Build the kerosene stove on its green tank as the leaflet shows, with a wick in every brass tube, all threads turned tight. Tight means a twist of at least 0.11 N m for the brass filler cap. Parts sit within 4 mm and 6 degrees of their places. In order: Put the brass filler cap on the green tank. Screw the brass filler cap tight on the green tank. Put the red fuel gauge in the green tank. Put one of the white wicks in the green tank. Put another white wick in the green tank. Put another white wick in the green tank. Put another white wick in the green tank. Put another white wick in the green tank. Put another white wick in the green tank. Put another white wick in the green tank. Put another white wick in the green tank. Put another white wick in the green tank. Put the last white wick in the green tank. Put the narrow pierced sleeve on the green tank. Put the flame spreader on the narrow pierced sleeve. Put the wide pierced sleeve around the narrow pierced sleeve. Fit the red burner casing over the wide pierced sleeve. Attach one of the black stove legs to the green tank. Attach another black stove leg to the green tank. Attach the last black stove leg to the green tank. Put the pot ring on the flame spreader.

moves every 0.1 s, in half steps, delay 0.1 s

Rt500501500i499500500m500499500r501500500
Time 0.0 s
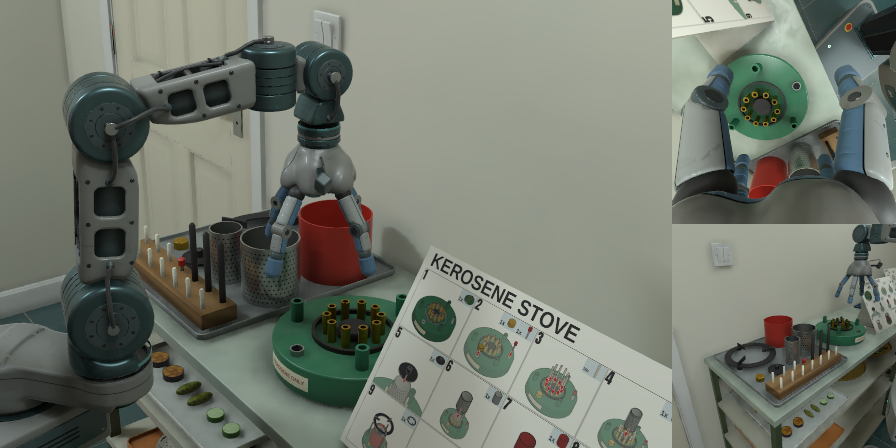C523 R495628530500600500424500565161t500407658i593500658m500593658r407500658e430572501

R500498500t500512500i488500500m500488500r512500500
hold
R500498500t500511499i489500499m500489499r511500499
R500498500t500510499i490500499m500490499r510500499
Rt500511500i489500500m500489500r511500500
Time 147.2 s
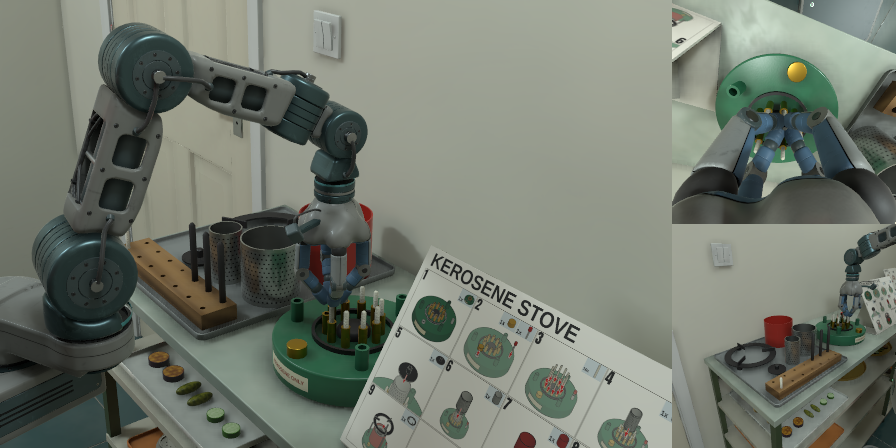C523 R501652535500600500483500599003t500490657i511500657m500511657r490500657e444557503

R501524498
R500508500
hold
hold
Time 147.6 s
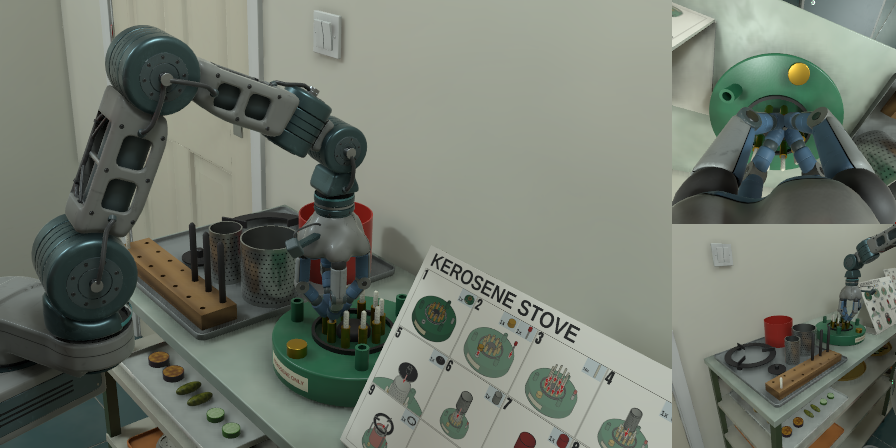C523 R501655534500600500483500599003t500490657i511500657m500511657r490500657e445557503

Rt500506497i488500493m501489493r511500494
Rt500502499i496500498m500496498r504500498
Rt500499500i501500500m500501500r499500500
Rt500497500i503500500m500503500r497500500
Rt500495500i505500500m500504500r495500500
hold
Rr496500500
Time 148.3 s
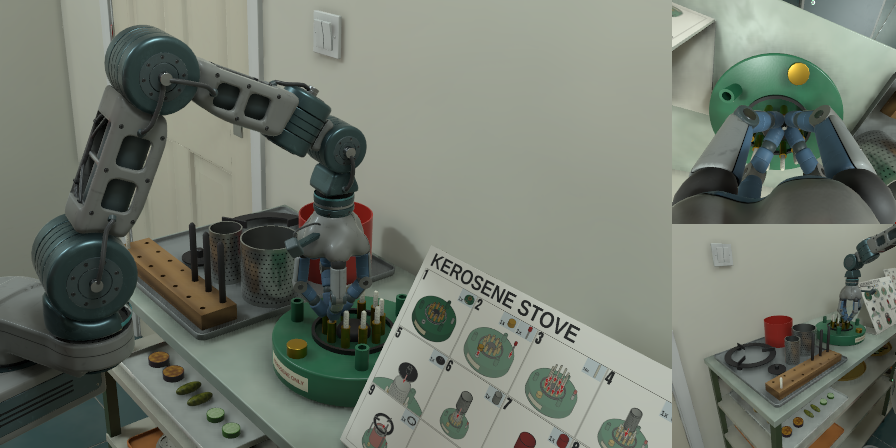C523 R501655534500600500483500599011t500486657i515500657m500515657r486500657e445557504

Rt500498500
Rm500501500
hold
hold
hold
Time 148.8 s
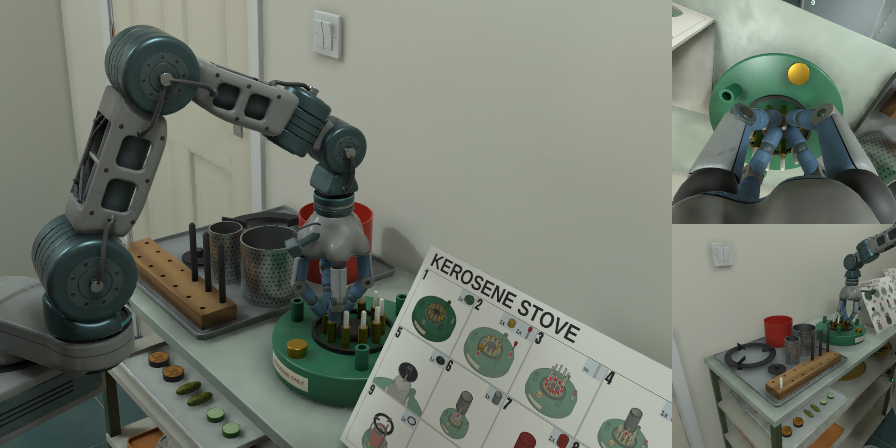C523 R501655534500600500483500599015t500483657i517500657m500517657r483500658e445557504

R500474500
R495448504
R476434522e469490489
R455436542
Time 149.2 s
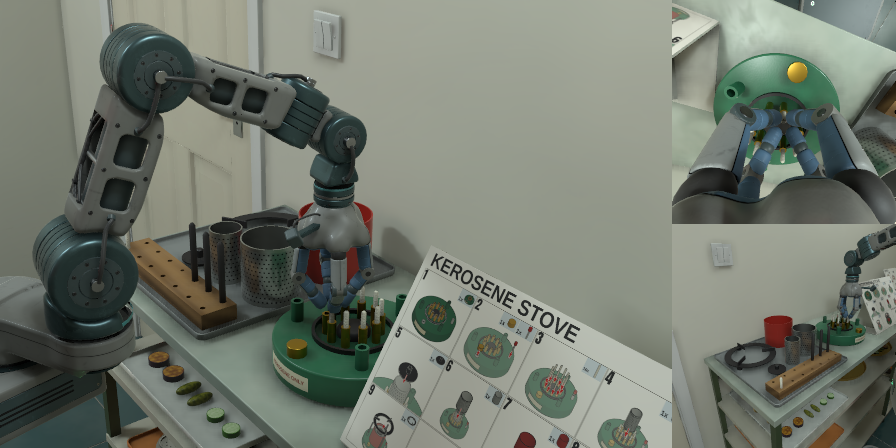C523 R500648535500600500483500599015t500483657i517500657m500517657r483500658e441556502

R434458560
R423484574
R418496578
R419498576
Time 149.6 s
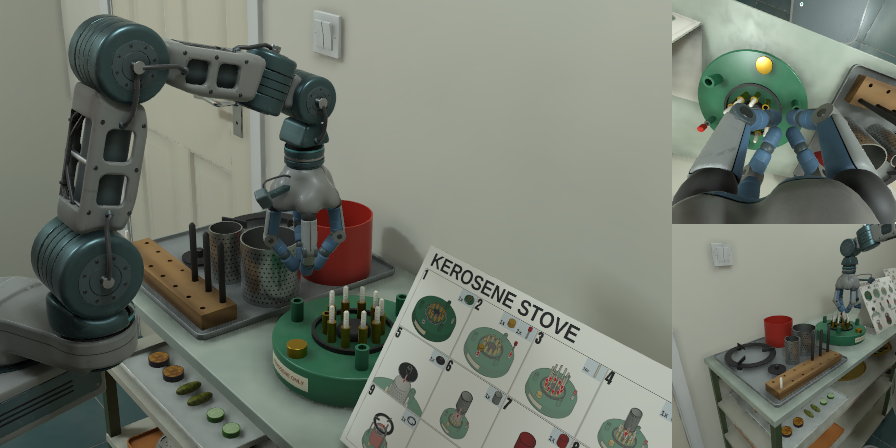C523 R488641547500600500483500599015t500483657i517500657m500517657r483500658e435554503

R419498576
R418498578
R418498578
R416498577
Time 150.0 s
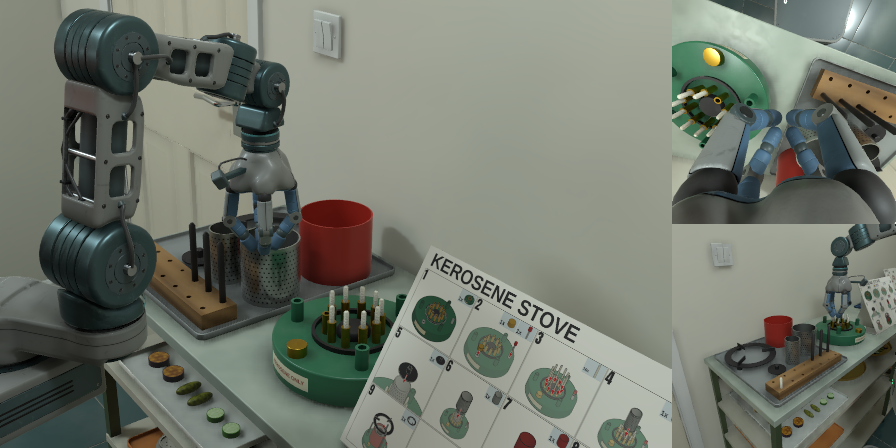C523 R468640565500600500483500599015t500483657i517500657m500517657r483500658e430553509

R418496578
R418496578
R419498576
R419498576
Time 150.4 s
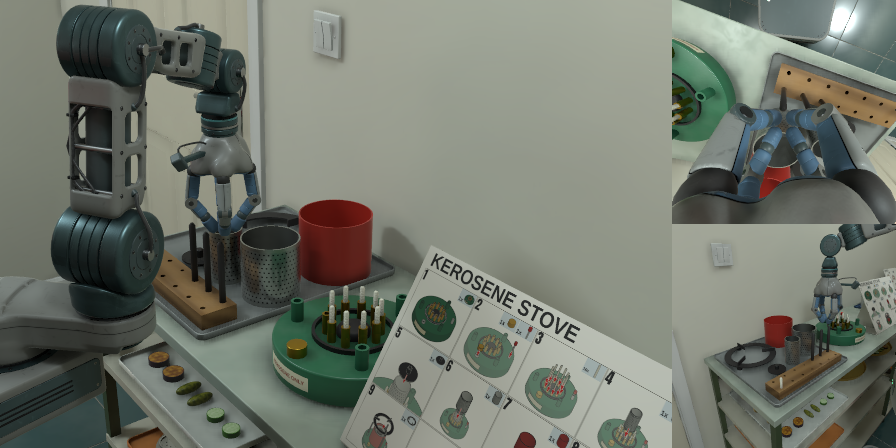C523 R453640580500600500483500599015t500483657i517500657m500517657r483500658e429553515

R419498576
R418496578
R416498577
R418498578e486514565
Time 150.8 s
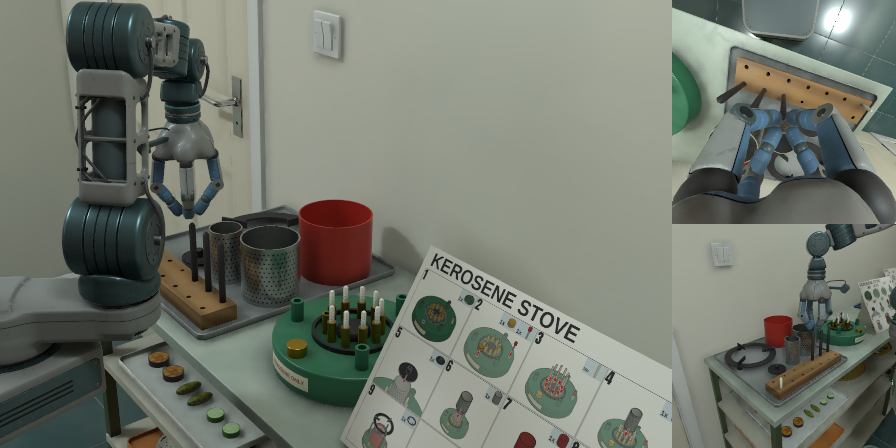C523 R433639598500600500483500599015t500483657i517500657m500517657r483500658e426554531

R419498576
R420498574
R418500578
R419508576
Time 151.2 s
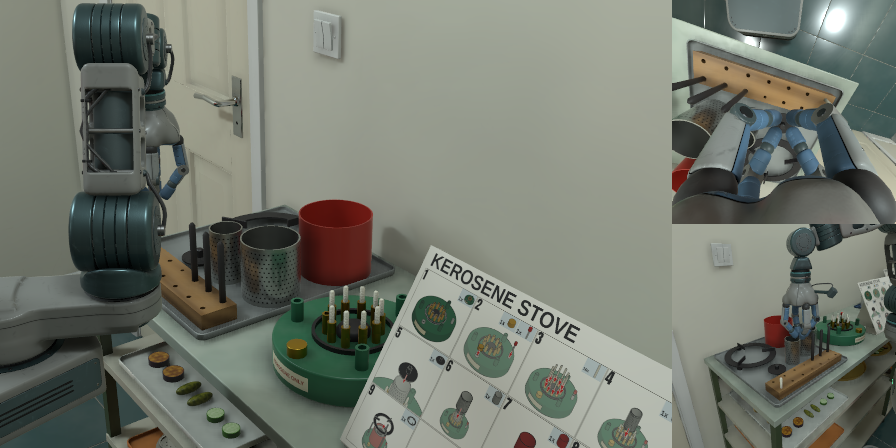C523 R415639615500600500483500599015t500483657i517500657m500517657r483500658e421557547

R429530564
R444554552
R466566533
R486560515
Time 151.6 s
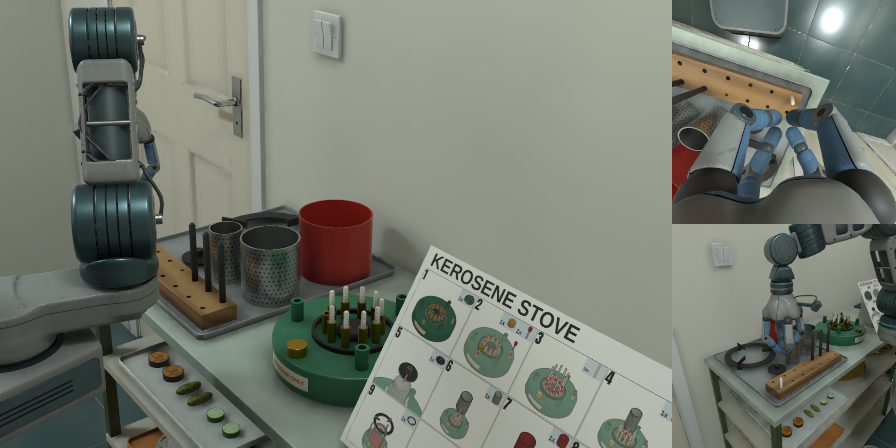C523 R401647627500600499483501599015t500483657i517500657m500517657r483500658e415562561

R498536503
hold
hold
hold
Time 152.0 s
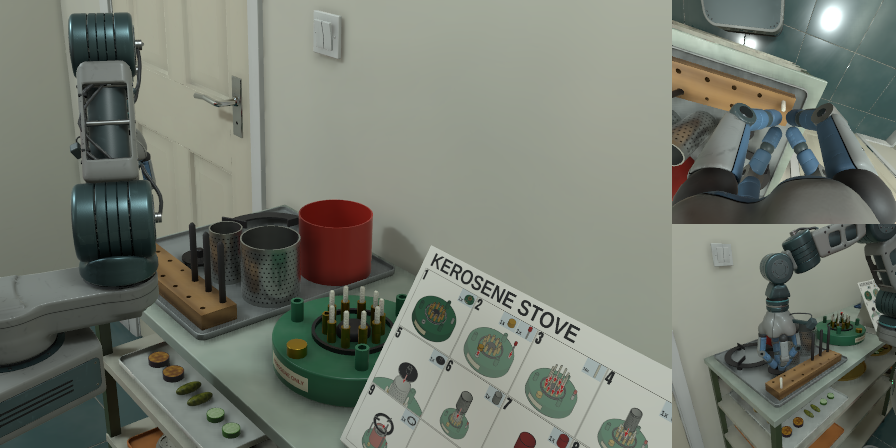C523 R400653629500600500483500599015t500483657i517500657m500517657r483500658e415563563

hold
hold
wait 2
R501518498
R501536498
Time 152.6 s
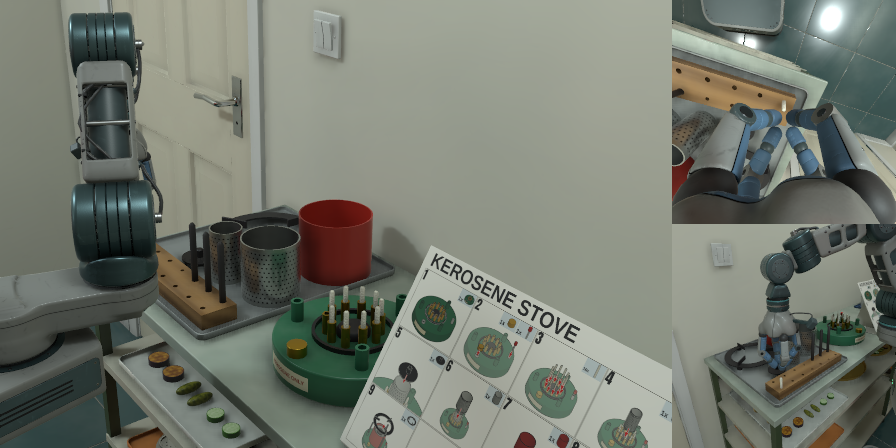C523 R400653629500600500483500599015t500483657i517500657m500517657r483500658e415563562

R500548500
R499548502
R500544500
R501534498
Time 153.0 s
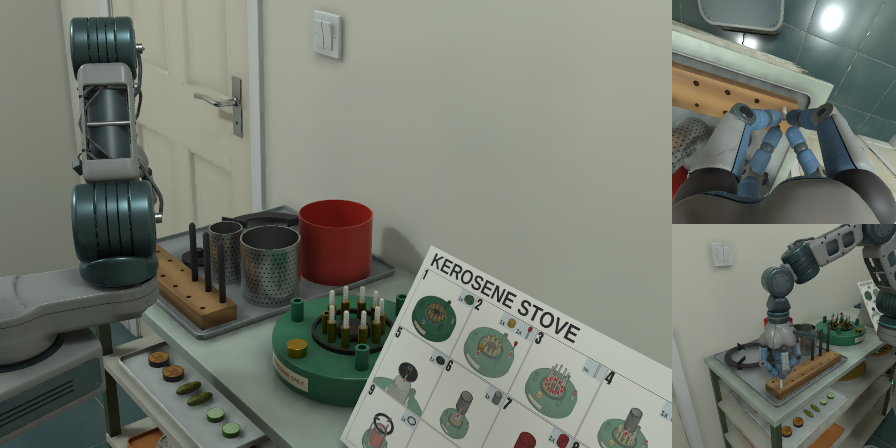C523 R400662628500600500483500599015t500483657i517500657m500517657r483500658e414565565

R501518498
hold
hold
Rt500504500i495500500m500496500r505500500
hold
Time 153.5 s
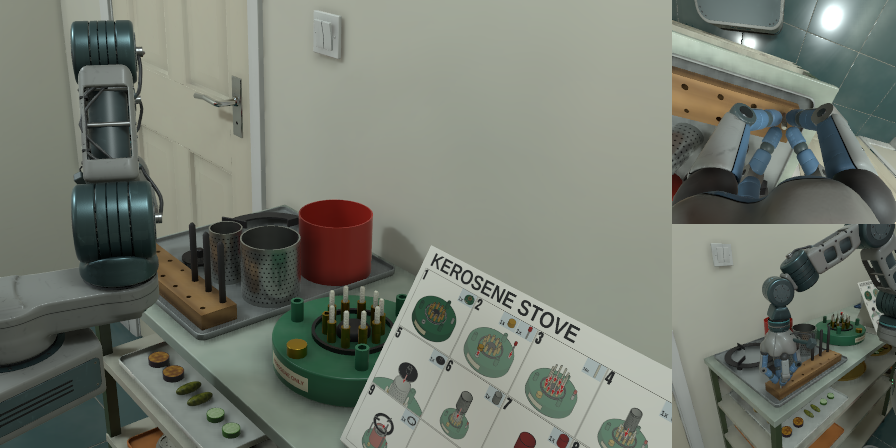C523 R400667628500600500483500599015t500483657i517500657m500517657r483500658e414566567

Rt500504500i495500500m500496500r505500500
Rt500504500i495500500m500496500r505500500
Rt500504500i495500500m500496500r505500500
Rt500504500i500500499m500495500r501500499
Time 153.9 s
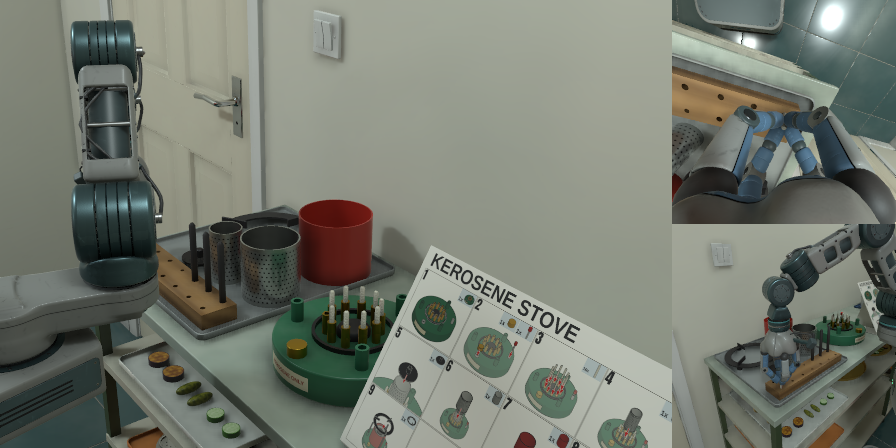C523 R400667628500600500483500599007t500487657i513500658m500513657r487500658e414566567

Rt500502499i495500497m500496498r505500497
Rt500505496i489500493m500491494r511500493
Rt500509494i483500491m500485491r517500491
Rm500485491r516500491
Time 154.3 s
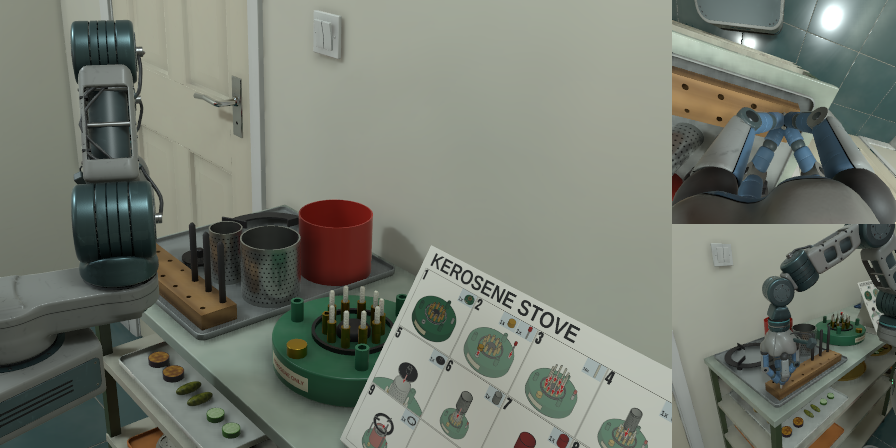C523 R400667628500600500483500599004t500489657i512500657m500512658r488500658e414566567

Rm500486492
hold
hold
R500474500
R501446498
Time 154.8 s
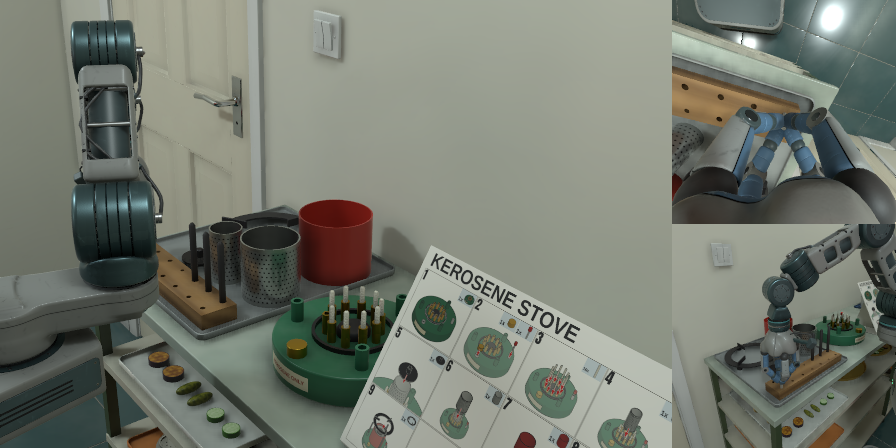C523 R400667628500600500483500599003t500489656i511500657m500511657r489500657e414566567

R509420494
R522408485500502500500
R546418470498510499500
R570442452498520499500
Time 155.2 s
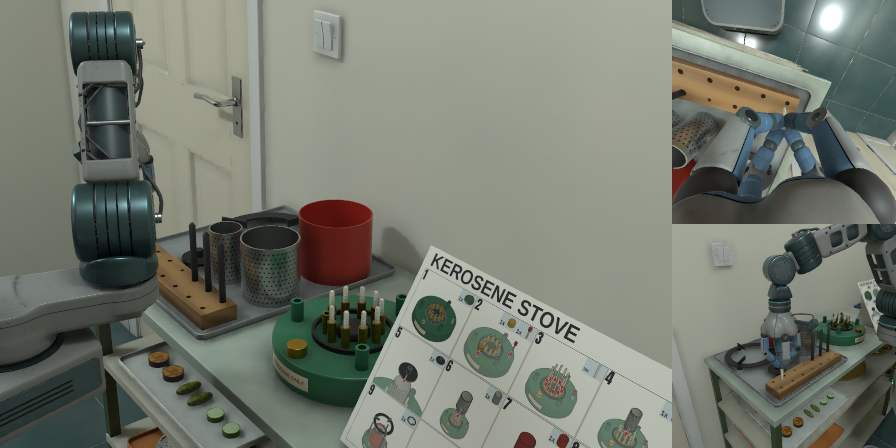C523 R402651627500600500483499599003t500489656i511500657m500511657r489500657e416561560

R586466442500524500500e538486434
R591482438500524500500e537488433
R594490437498522499500e532488437
R593494439498522499500e529492440
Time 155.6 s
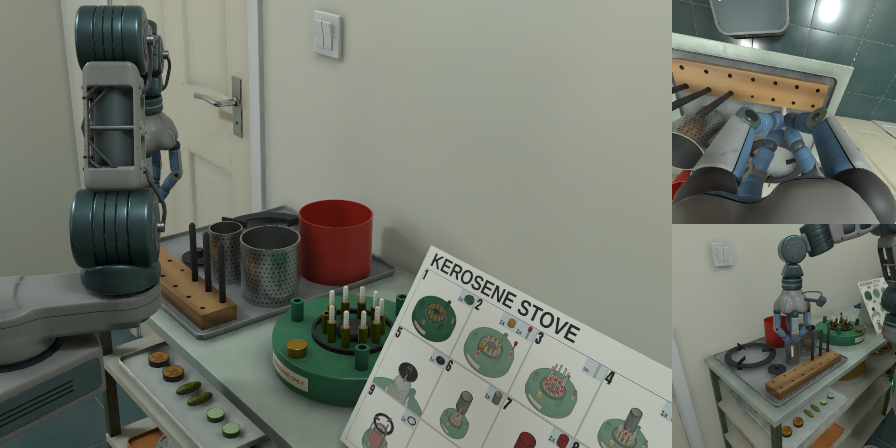C523 R419643615500600501499499600003t500489656i511500657m500511657r489500657e423557546

R592492436499524502500
R592490433499524502500
R592492433498522499500
R588492431498522499500
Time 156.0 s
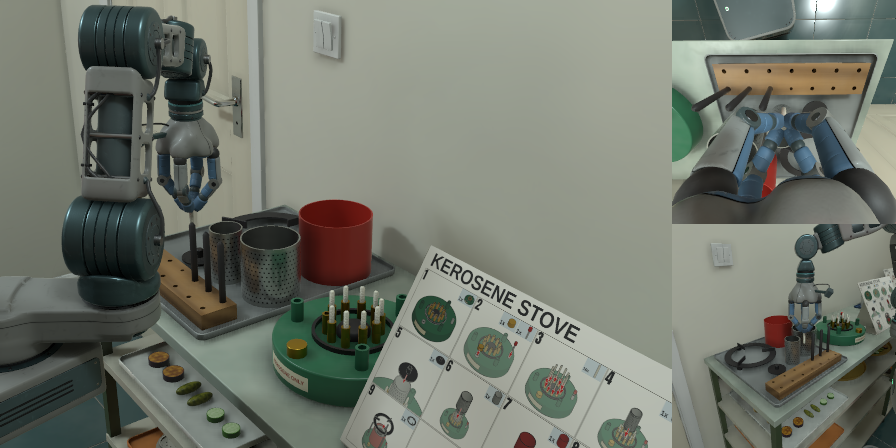C523 R441641600499600500518500598003t500489656i511500657m500511657r489500657e430555530

R586492427500524500500
R584492426500524500500
R581492424498522499500
R579492420498522499500
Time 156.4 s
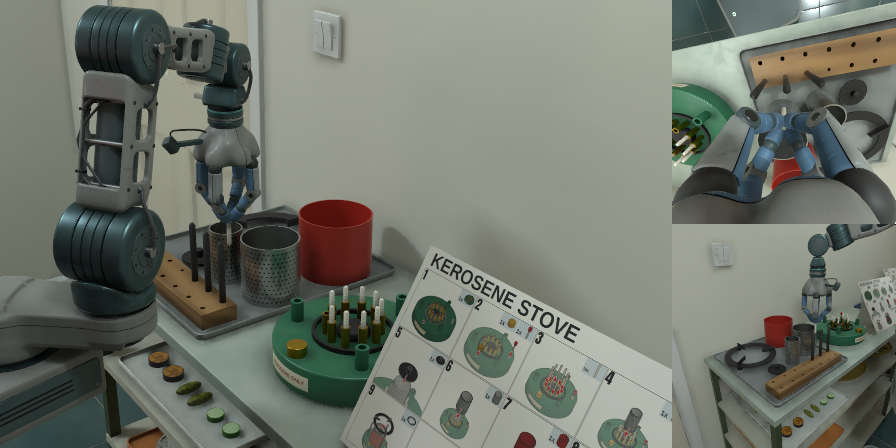C523 R460639584499600500535500594003t500489656i511500657m500511657r489500657e433554519

R577492419498522499500
R575492418500524500500
R574490417500524500500
R575490415498522499500
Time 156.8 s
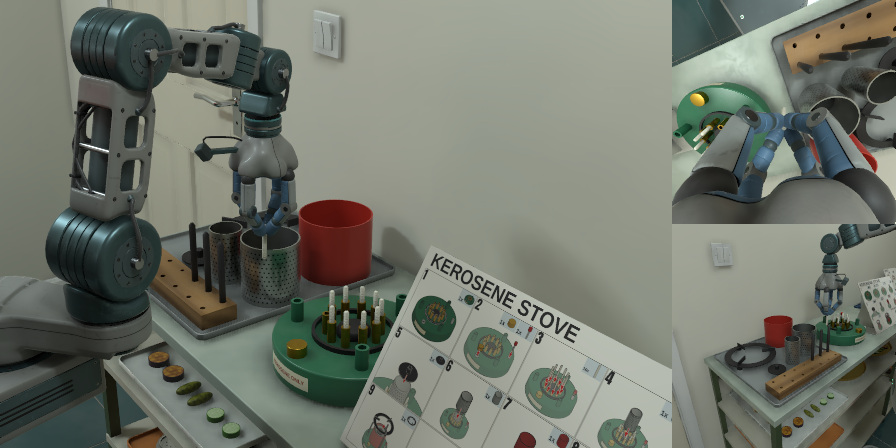C523 R476637567499600500550500586003t500489656i511500657m500511657r489500657e434553511

R575492415498522499500
R571494417498522499500
R569500421499522497500
R560510430499520497500e523510479
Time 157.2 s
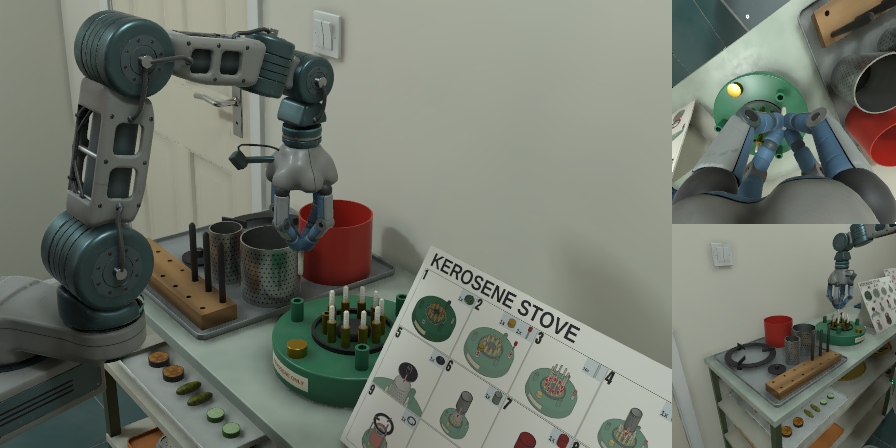C523 R490636551499600500562500578003t500489656i511500657m500511657r489500657e436554507

R538526456500514500500
R515540481
R504530498
hold
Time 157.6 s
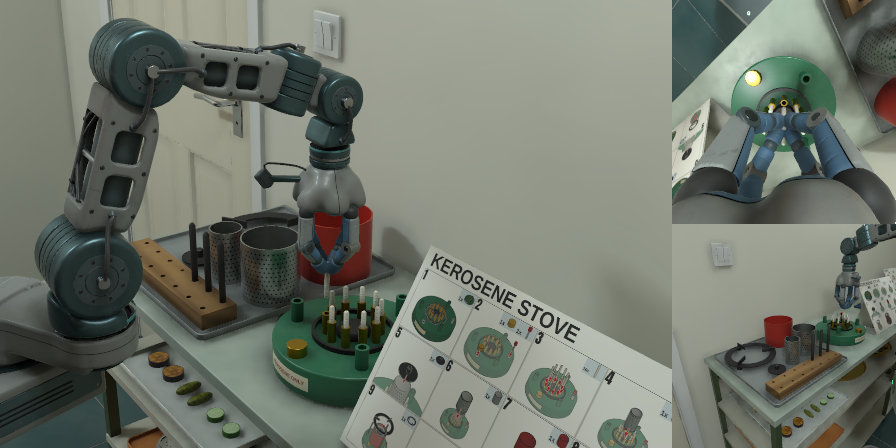C523 R499641541499600500570500572003t500489656i511500657m500511657r489500657e441555504

hold
hold
hold
hold
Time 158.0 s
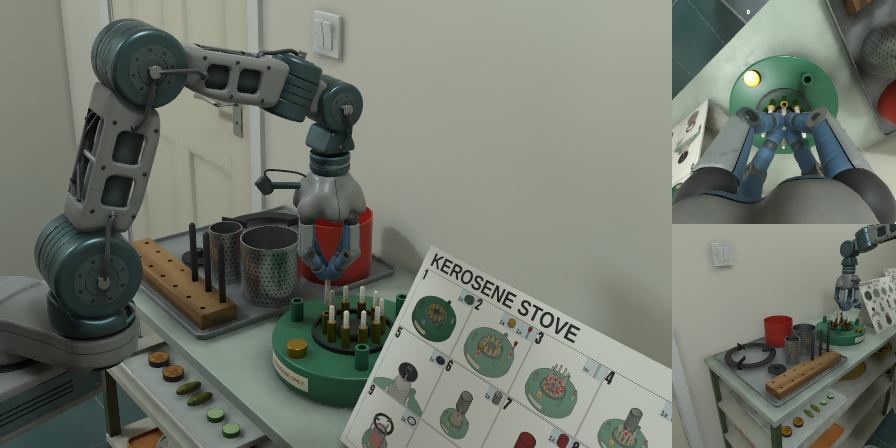C523 R499642541500600500570500572003t500489656i511500657m500511657r489500657e441556504

hold
R499516502
R499534502
R500542500
R500540500
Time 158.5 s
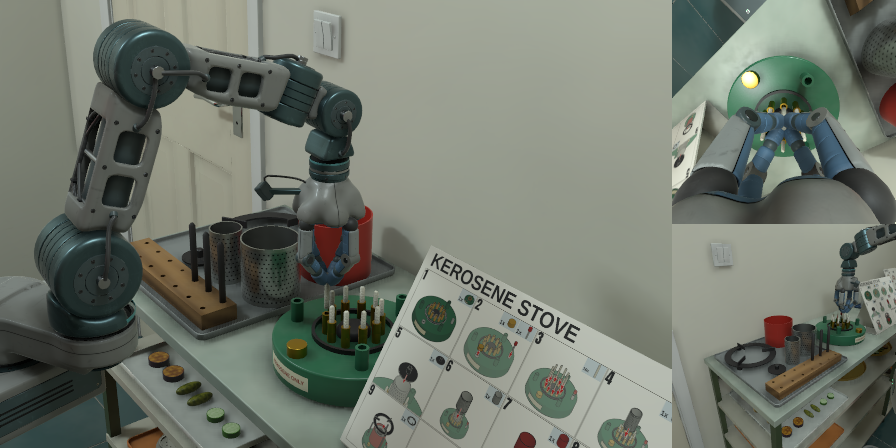C523 R499646541500600500570500572003t500489656i511500657m500511657r489500657e442556505

R500542500
R500538500
R500524500
R500508500
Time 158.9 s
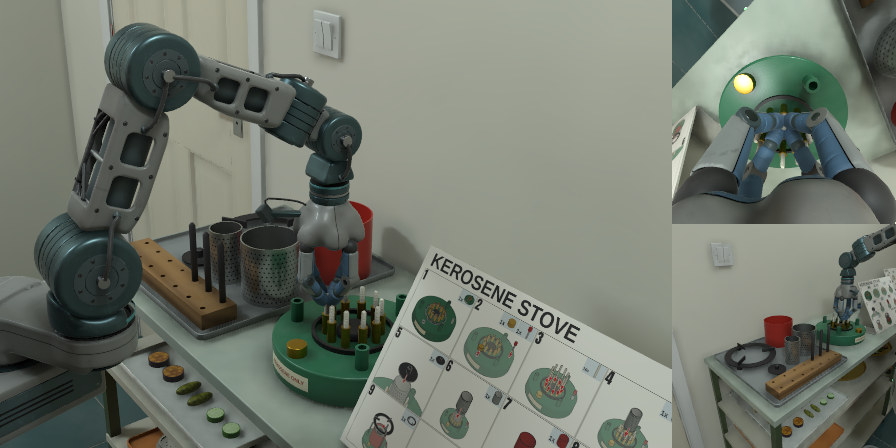C523 R499655541499600500570501572003t500489656i511500657m500511657r489500657e445557507

hold
hold
Rt500504498i492500496m500493496r508500496
Rt500499500i501500500m500500501r499500500
Rt500498500i502500500m500502500r498500500
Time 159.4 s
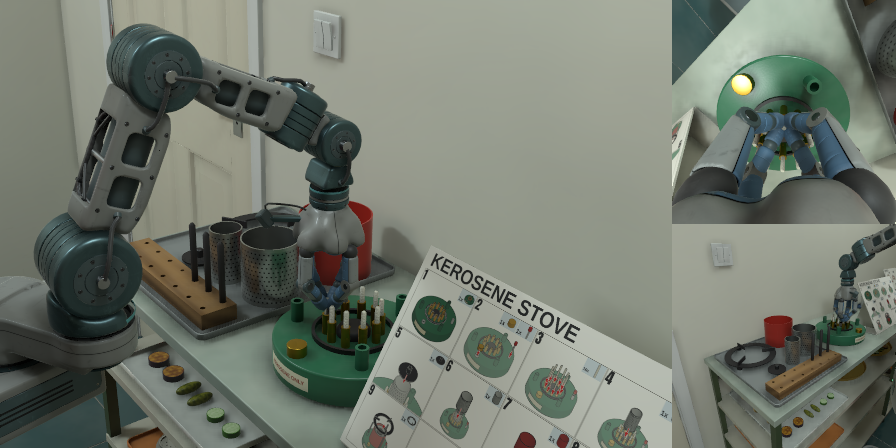C523 R499655541500600500570500572004t500489657i511500657m500511657r489500657e445557507

Rt500497500i503500500m500503500r497500500
hold
hold
R500492500i502500500m500501500r498500500
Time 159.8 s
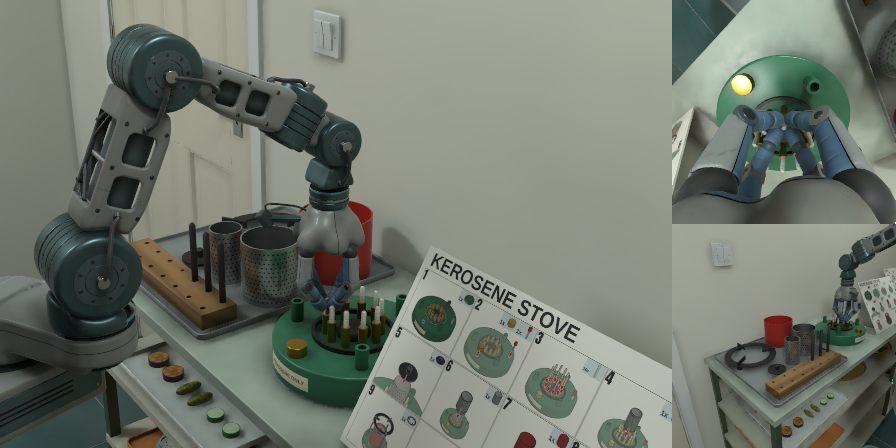C523 R499656541500600500570500572009t500486657i514500657m500514657r486500657e445557507

R500476500t500499500m500501500
R500472500t500499501m500501500
Rt500499501
Rm500501500
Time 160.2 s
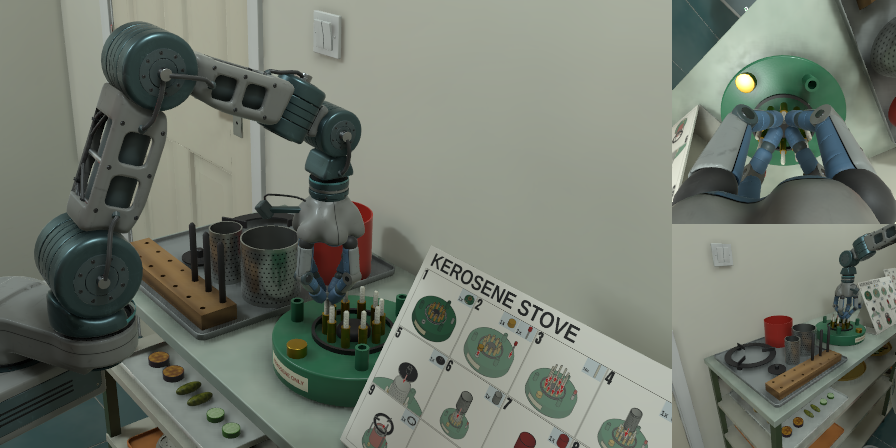C523 R499651541500600500570500572011t500485657i515500657m500515657r484500657e444557506

hold
hold
hold
hold
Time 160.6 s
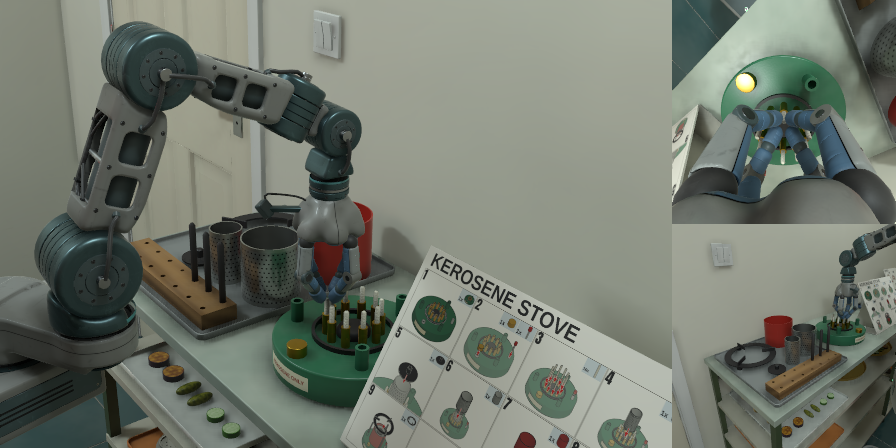C523 R499652541500600500570500572013t500484658i516500657m500516657r484500658e443557506

R492480512500496500500t500489500i511500500m500510500r489500500
R482464527500492500500t500483499i523500500m500522500r478500500
R465470554500482500500t500471500i532500500m500530500r468500500
R448486576500474500500t500476500m500526500
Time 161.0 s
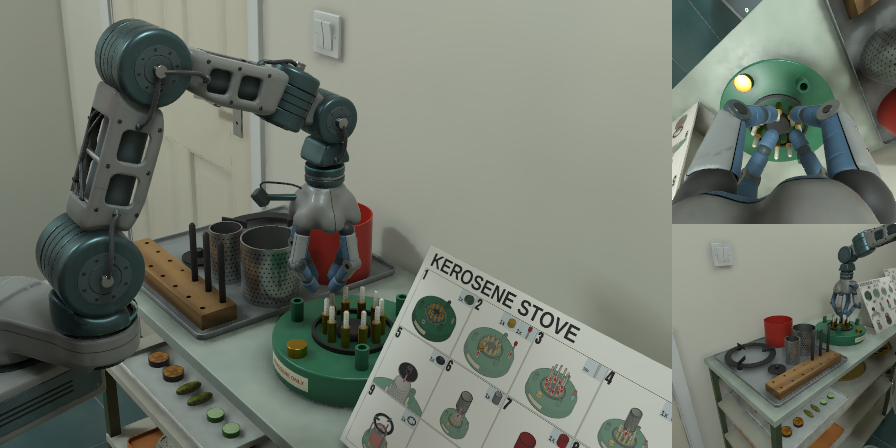C523 R496647545500600500567500575037t500472657i529500658m500528657r471500658e442556506

R440494588500470500500t500483500
R438496591500470500500
R438496591500470500500
R438498591500470500500i501500500
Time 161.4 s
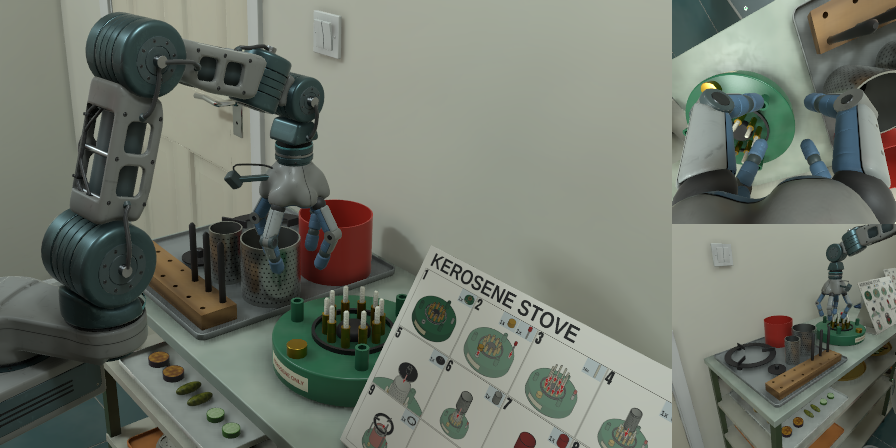C523 R484645563500600500549500587079t500451657i549500658m500549657r451500658e438555512

R438496591500470500500
R438496591500470500500
R441496590502470501500
R441496590502468501500e498512551
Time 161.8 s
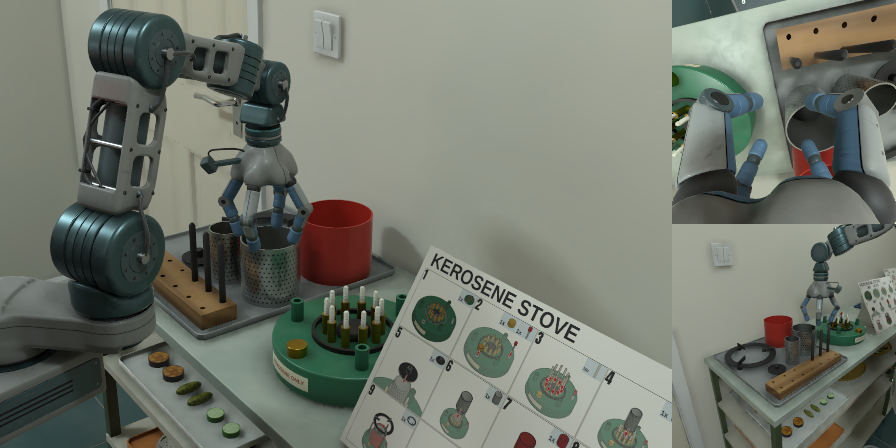C523 R470645583501600500528500596080t500451657i549500658m500550657r451500658e436555523

R439496589500468500500
R439496589500470500500
R439498589502472501500
R446504579502472501500
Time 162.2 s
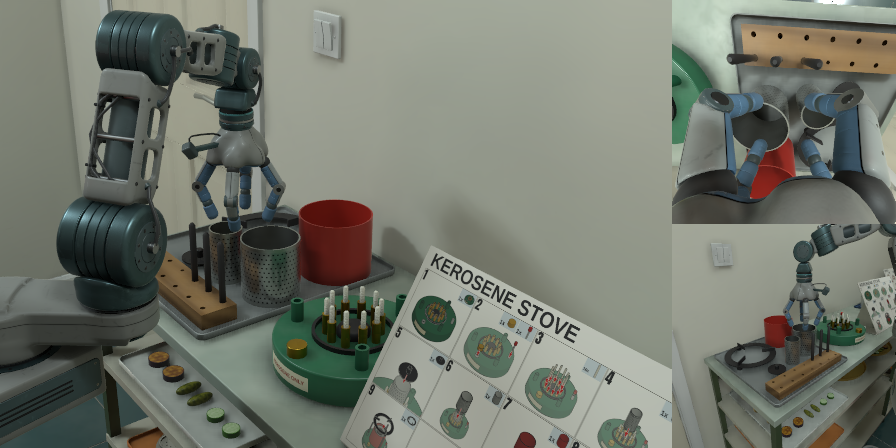C523 R456644604500600500503500600080t500451657i549500658m500550657r451500658e435558539

R462518554500480500500
R480530530500490500500
R494524513
hold
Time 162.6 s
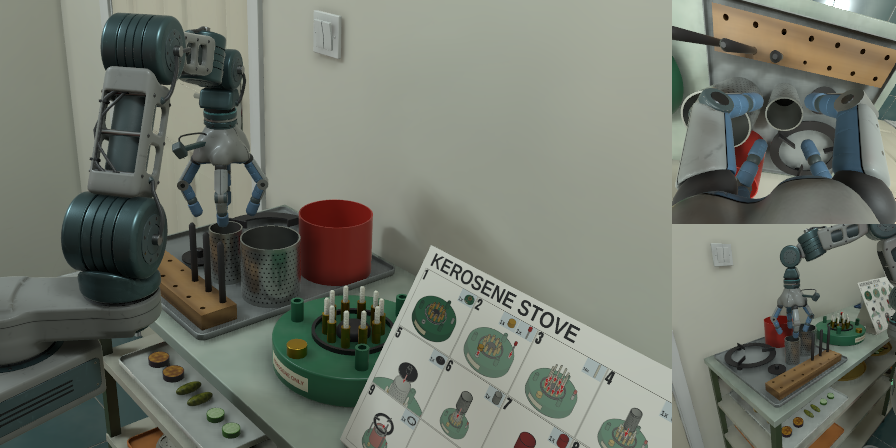C523 R450648612500600499493501600080t500451657i549500658m500550657r451500658e434560546

hold
hold
hold
hold
hold
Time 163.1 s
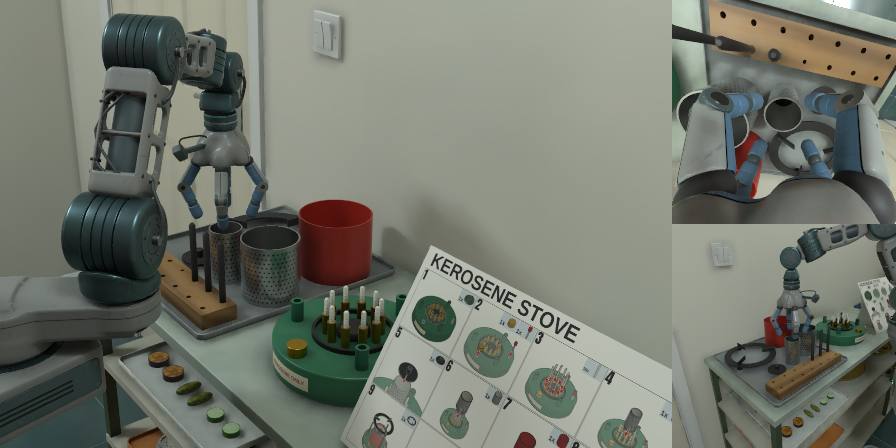C523 R450648613500600500493500600080t500451657i549500658m500550657r451500658e434560546

hold
R501522498
R501544498
R502550501
R502542501
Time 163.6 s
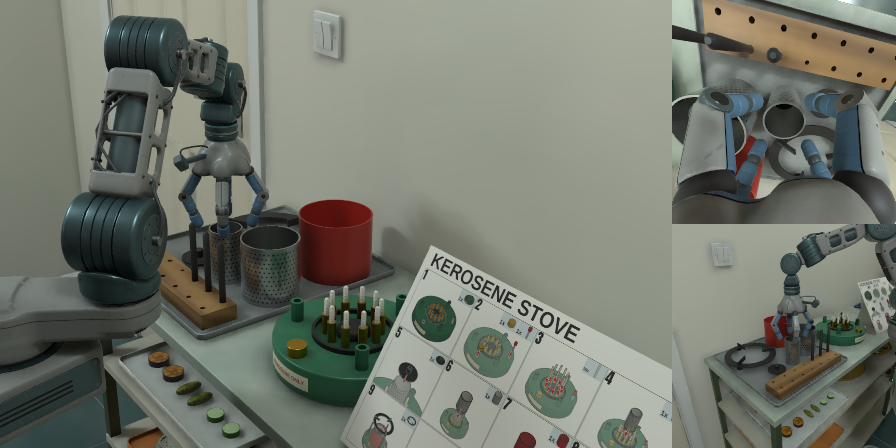C523 R451654612500600500493500600080t500451657i549500658m500550657r451500658e434561548

R501524498
R500508500
hold
R500500500
Rt500505500i495500500m500495500r505500500
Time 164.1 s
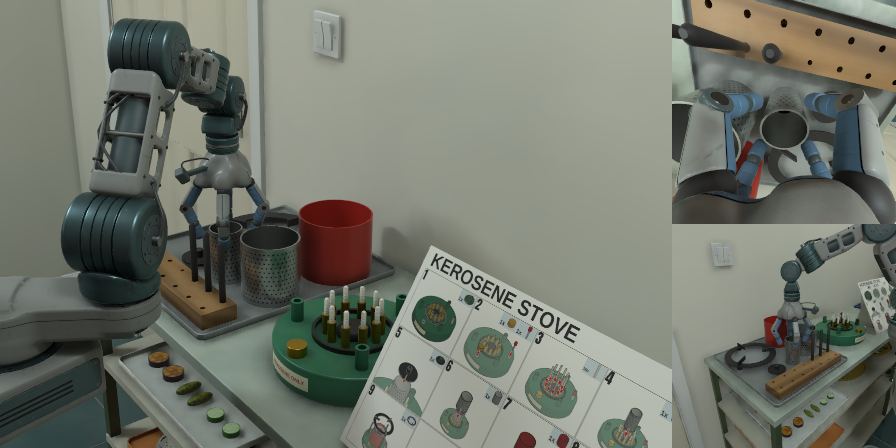C523 R451659612500600500493500600080t500451657i549500658m500550657r451500658e435563549

hold
Rt500505500i495500500m500495500r505500500
Rt500505500i495500500m500495500r505500500
Rt500505500i495500500m500495500r506500500
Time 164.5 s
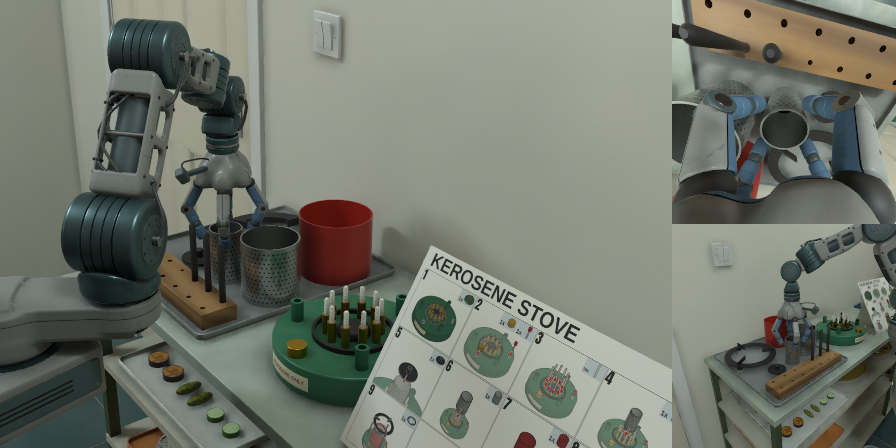C523 R451659612500600500493500600069t500456657i544500658m500545658r456500658e435563549

Rt500505500i495500500m500495500r506500500
Rt500505500i495500500m500495500r505500500
Rt500505500i495500500m500495500r505500500
Rt500501500i499500500m500499500r502500500
Rt500504498i492500497m500492497r509500497
Rt500509497i484500495m500485495r516500495
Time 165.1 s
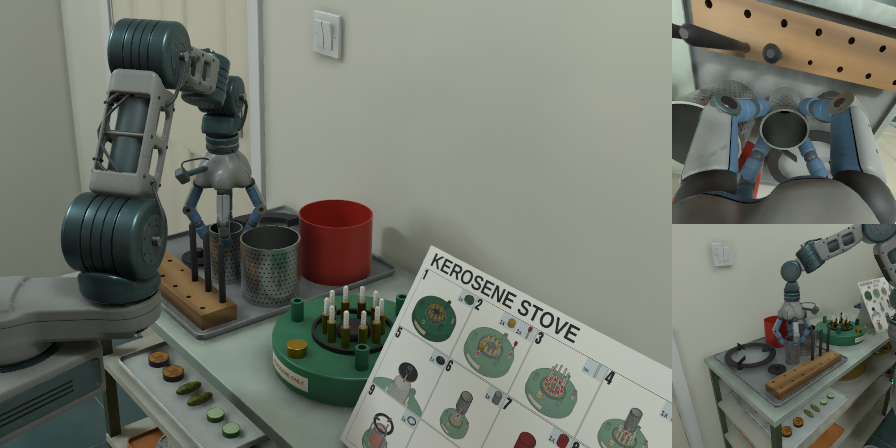C523 R451659612500600500493500600058t500462657i539500658m500539657r462500658e435563549

Rt500512496i480500493m500480493r520500493
hold
Rm500482494
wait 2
R500476500
R500448500
R500420500
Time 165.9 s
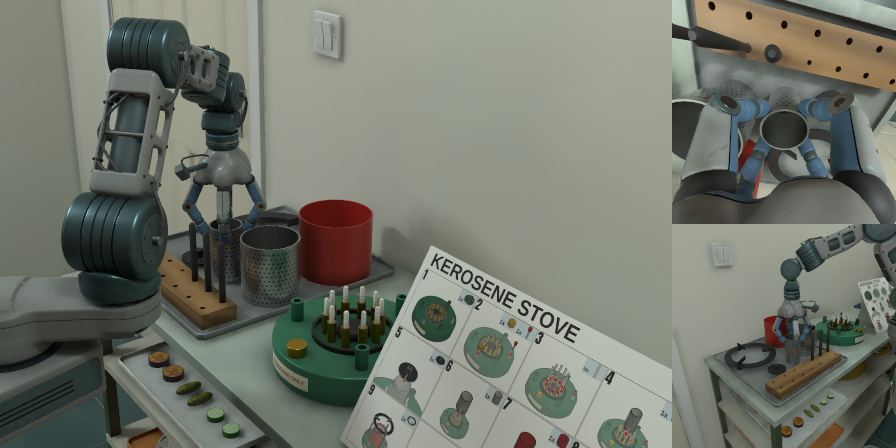C523 R451656612500600500493500600057t500463657i538500657m500538657r463500657e435562549

R500404500
R502396497
R508394491
R525408469
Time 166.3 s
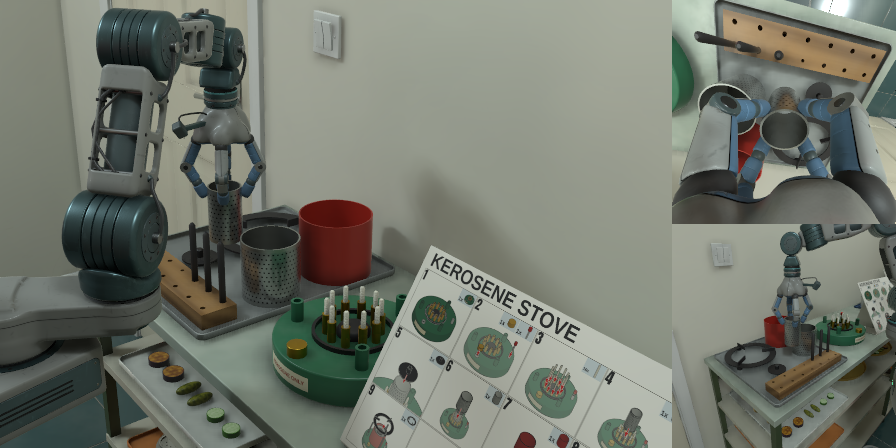C523 R451635612500600500493500600057t500463657i538500657m500538657r463500657e433558544

R544428448500500500500
R560458427e514494442
R568484418
R570498415
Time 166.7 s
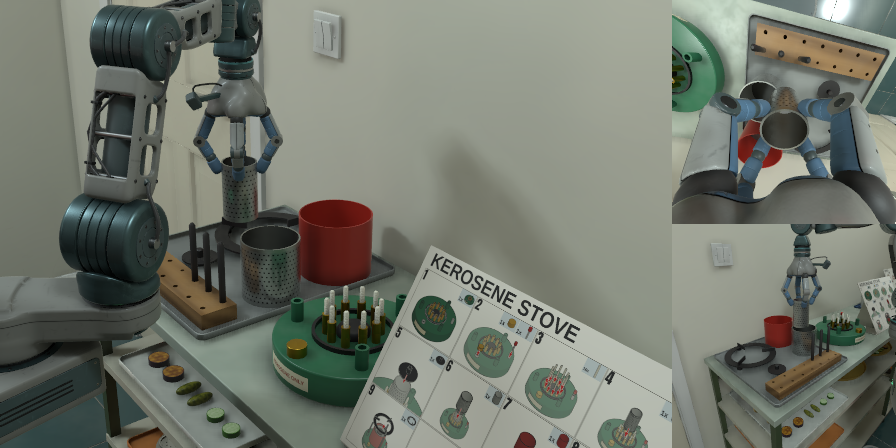C523 R461622600500600500493500600057t500463657i538500657m500538657r463500657e434556534

R569502416
R569502416
R570502415
R570502415
